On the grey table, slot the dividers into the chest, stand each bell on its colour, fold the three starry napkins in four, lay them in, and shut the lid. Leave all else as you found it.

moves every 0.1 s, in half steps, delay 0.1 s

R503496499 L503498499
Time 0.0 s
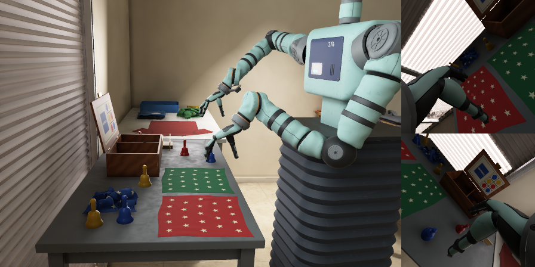C513 R516563610500600500402500482081t513490603i518589604m503590605e589476646 L519577498500600500598500518080t513510603i518411604m503411605e596559456

B500497502
B501488506
B503477511
B505466516
B506456521
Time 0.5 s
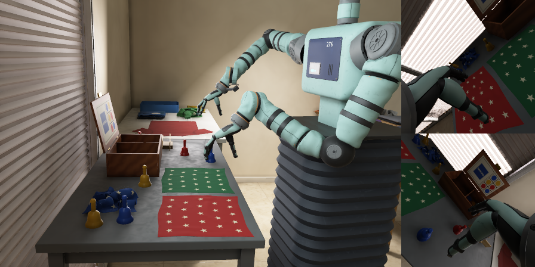C513 R511562614500600501402500479081t513490603i518589604m503590605e582475654 L518577502500600501598500521080t513510603i518411604m503411605e595559465

B507449525
B508444527
B509440529
B509439530
B508441529
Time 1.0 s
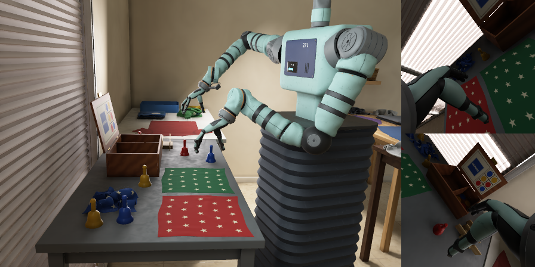C513 R489563634500600500405500469081t513490603i518589604m503590605e556475680 L508577523500600500595500531080t513510603i518411604m503411605e590559492

B508444527
B507449525
B506456521
B504465517
B503476512
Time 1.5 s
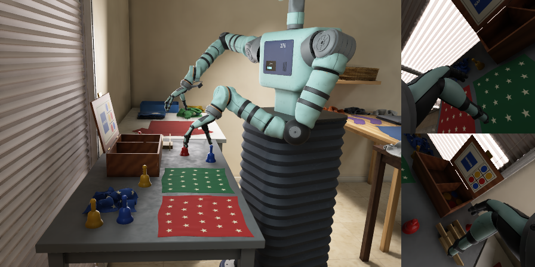C513 R471563647500600500408500461081t513490603i518589604m503590605e537475696 L499578538500600500592500539080t513510603i518411604m503411605e584559512

L506496494 B502488506
hold
hold
hold
hold
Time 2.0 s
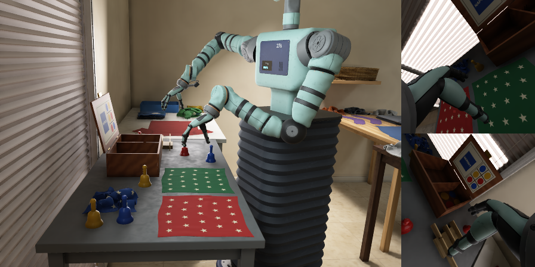C513 R469563647500600500409500459081t513490603i518589604m503590605e530475700 L498577539500600500591500540080t513510603i518411604m503411605e583559517

hold
hold
hold
hold
hold
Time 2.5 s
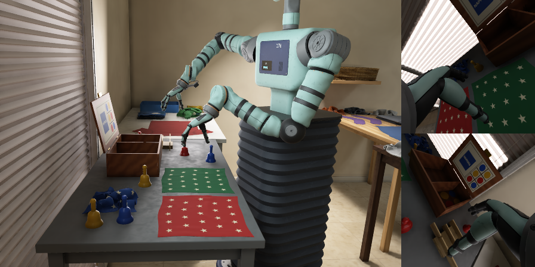C513 R468563648500600500409500460081t513490603i518589604m503590605e530475701 L498577540500600500591500540080t513510603i518411604m503411605e582559517

hold
R502496501 L502496501
Re495490494 Le496506505
Re493484489
L503498499
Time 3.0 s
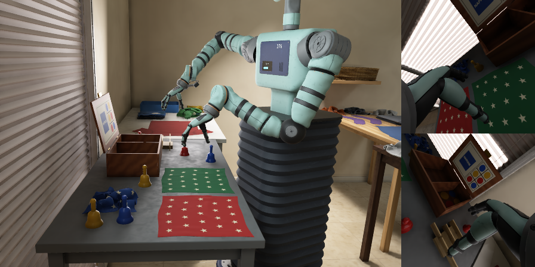C513 R468563648500600500409500460081t513490603i518589604m503590605e530474699 L498577540500600500591500540080t513510603i518411604m503411605e582560518

R503496497e496492492
hold
hold
hold
hold
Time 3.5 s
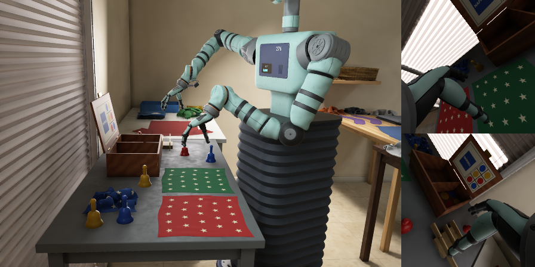C513 R468563648500600500409500459081t513490603i518589604m503590605e529473698 L498577540500600500591500540080t513510603i518411604m503411605e582561519

hold
R501496504500506500500t500505501i500495501m500494500
R496496511500512500500t500511501i500489501m500489500
R495498517500518500500t500511501i500488501m500488500
R493496521500522500500t500512500i500489500m500488500
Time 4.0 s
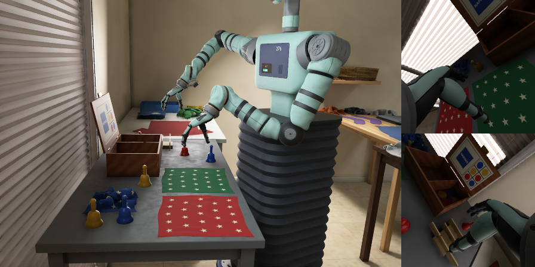C513 R467563650501600500405500467068t513499605i518579606m503580605e530474700 L498577540500600500591500540080t513510603i518411604m503411605e582561519

R496496513501516503500t500511500i500489500m500488500
R501496504t500511500i500489500m500488500
R504496499500500500500t500512500i500489500m500488500
Rt500504500i500498500m500499500
R503496499t501516497i500490498m500495499
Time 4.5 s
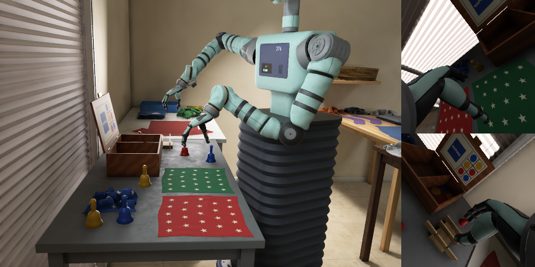C513 R466563652500600500403500474038t513514605i518564606m503564605e532476701 L498577540500600500591500540080t513510603i518411604m503411605e582561519

Rt500501500i500496500m500496500
R500496500t500501500i500498500m500499500
R496492501501502504500t501513497i500490498m500494499
R488486505501506509500t500499500i500499500m500499500e517532514
R480482511503508511500t500507498i500495499m500496499e529562522
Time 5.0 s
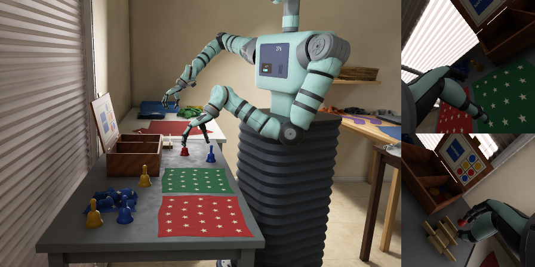C513 R465562653498600500403498475020t513525603i518555604m503559605e532476701 L498577540500600500591500540080t513510603i518411604m503411605e582561519

R474478515502512513500t499493501i500506501m500501500e538580525
R478476518502514513500e545604518
R483480520503514509500m500502501e548622508
R490488520503516505500e542632492
R499498516501514498500e536636473
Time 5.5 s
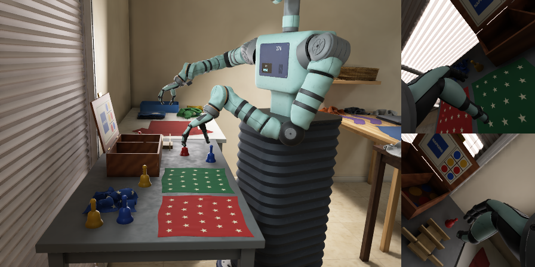C513 R458558659489599503401489489029t512519604i518560605m503560605e545508705 L498577540500600500591500540080t513510603i518411604m503411605e582561519

R507508511500510494500e530632459
R515514505499506491500e523620446
R520518498497502489500e518602443
R519518491497498489500e510578447
R516514490496498492500e507554458
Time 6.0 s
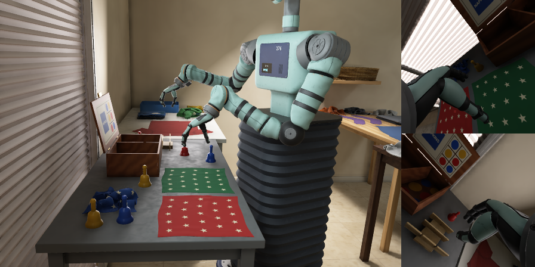C513 R461562660497600501400497493029t512519604i518560605m503560605e550534694 L498577540500600500591500540080t513510603i518411604m503411605e582561519

R511508493497498495500e504530474
Re499512489
hold
hold
hold
hold
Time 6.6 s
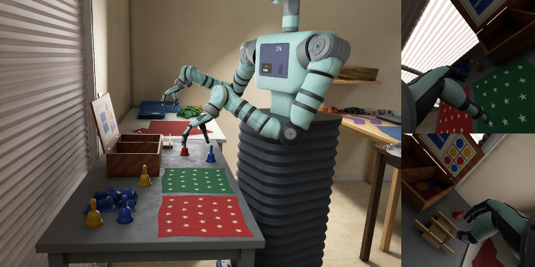C513 R463564658500600500400500492029t512519604i518560605m503560605e551542688 L498577540500600500591500540080t513510603i518411604m503411605e582561519

hold
R503494499
R505492497
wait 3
R503502499 L503496499
R503510499e501512498 Le496512507
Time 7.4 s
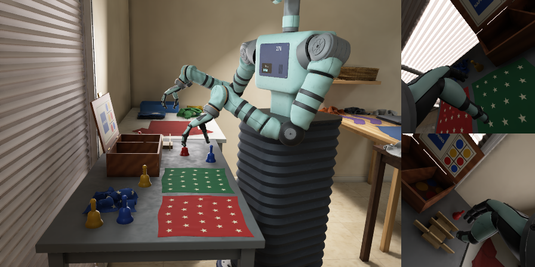C513 R463563658500600500400500492029t512519604i518560605m503560605e551542688 L498577540500600500591500540080t513510603i518411604m503411605e582561519

R503520499e500522500 L503496499e492524512
R502526501e499530502 Le488532517
R502526501e497532501 Le488532519
R503526499e497530501 Le488532519
R503522499e499526502 L503496499e488528517
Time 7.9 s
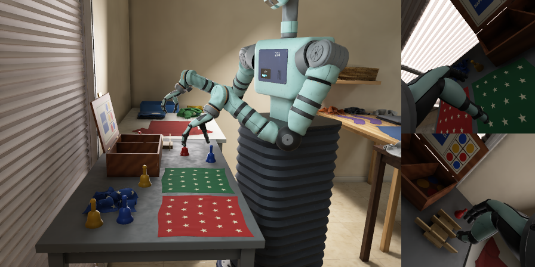C513 R463571658500600500400500492029t512519604i518560605m503560605e551550688 L498577540500600500592500540080t513510603i518411604m503411605e579569523

R503514499e499518502 L503498499e492520512
R503504499e500510500 Le496508507
hold
hold
hold
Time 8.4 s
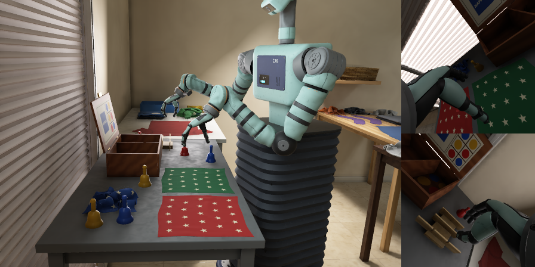C513 R463574658500600500400500492029t512519604i518560605m503560605e551552688 L498577540500600500591500540080t513510603i518411604m503411605e578572525

hold
R503498499 L503500499
R503508499e498488518 L503510499e489510474
R503526499e498484535 L503528499e479524452
R503540499e496492534 L501542498e477536453
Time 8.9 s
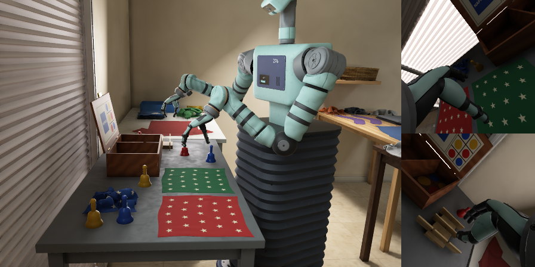C513 R463575658500600500400500492029t512519604i518560605m503560605e551551689 L498579540500600500591500540080t513510603i518411604m503411605e577572522

R501548498501500498500e497498529 L501548498501500498500e486544472
R501546498e495504522 L503546499e494546492
R502538501e497506518 L502540501e497546501
R504534501e497506516 L502534501e497546503
R504532499499500502500e497504516 L503532499e496546505
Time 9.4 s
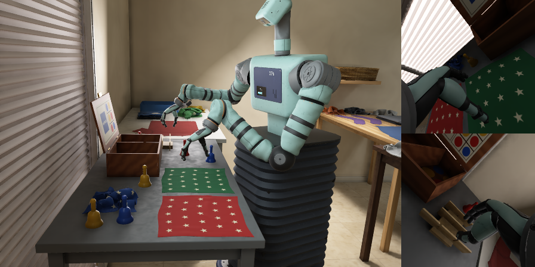C513 R463589658501600501400501492029t512519604i518560605m503560605e550551697 L498593540501600500591499540080t513510603i518411604m503411605e574587515

R503524499e495498515 L503524499e493546508
Re493488515 L503508499501500503500e492534512
L503498499499500502500
R504494499499500502500
L504498501
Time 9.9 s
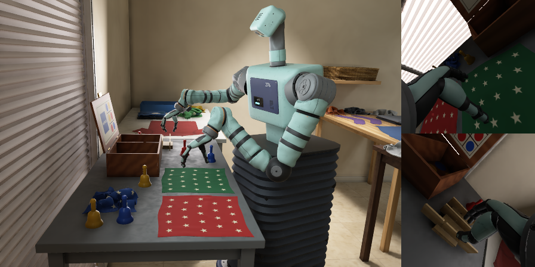C513 R463594658500600500400501492029t512519604i518560605m503560605e549550700 L498597539500600500591500540080t513510603i518411604m503411605e573594517

hold
R501500498i500499500m500499500
R501506498t500501500
R501514498t501511498i500493499m500496499
R503526499t500502501i500497500m500497500
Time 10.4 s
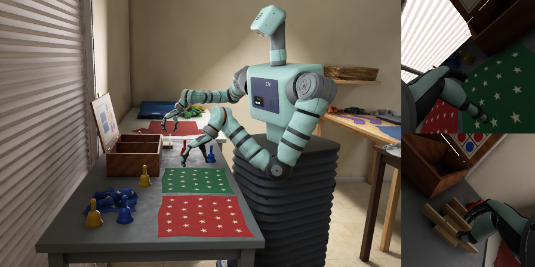C513 R463594658500600500400500492029t512519604i518559605m503560605e549550700 L498597540500600500591500540080t513510603i518411604m503411605e573594517

R503538499t501507499i500495499m500496499
R502540501t500496501i500501500m500500501
R502538501t500498500
R503530499i500502501m500501500
R503518499
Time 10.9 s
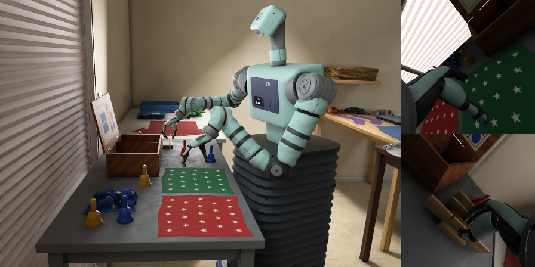C513 R463605658500600500400500492021t513523604i518556605m503557606e550556697 L498597540500600500592500540080t513510603i518411604m503411605e573594517

R503506499
hold
hold
Ri500498500
Rt500504501i500494500m500496501
hold
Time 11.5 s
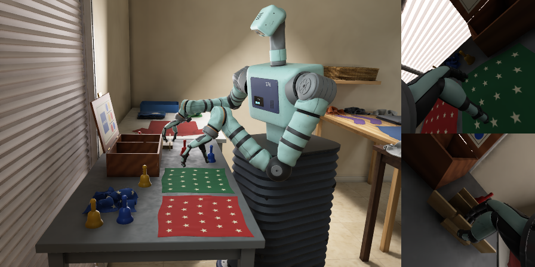C513 R463608658500600500400500492022t513522604i518556606m503557605e551558697 L498597540500600500591500540080t513510603i518411604m503411605e573594517

Rt500504500i500494500m500495500
Rt500505500i500494500m500494500
Rt500505500i500494500m500494500
Rt500505500i500493500m500494500
Rt500505500m500494500
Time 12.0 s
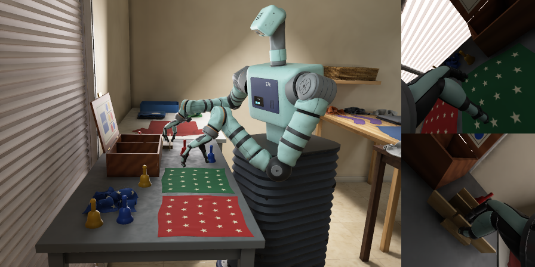C513 R463608658500600500400500492006t513529605i518546606m504549606e551558697 L498597540500600500591500540080t513510603i518411604m503411605e573594517

Rt500505499i500496499m500494499
Rt500508497i499493497m500497498
Rt502520491i498485493m500495496
Rt504530484i498479489m501491494
Rt504531483i497478488
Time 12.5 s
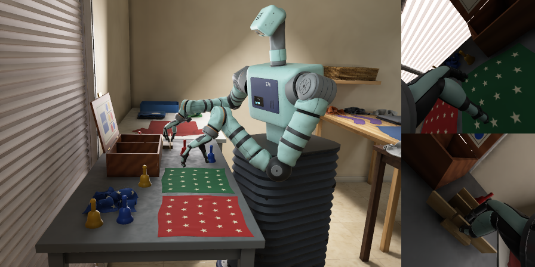C513 R463608658500600500400500492000t513532604i519543605m503544605e551558697 L498597540500600500591500540080t513510603i518411604m503411605e573594517

Rm500490495
hold
Ri497477488
R502490501
R502474501
